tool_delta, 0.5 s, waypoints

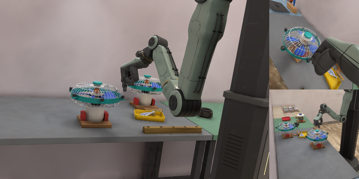R -10 268 1346, -8 99 -7, -70 0 71, 0, tips 27 53 96, 23 57 149, 7 52 90, -14 48 80. Base. Camera 466, 2 20 98, 99 -12 0

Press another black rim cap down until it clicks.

R502497528501500499500t500500500i500500501m500500500r500500500 B500500500
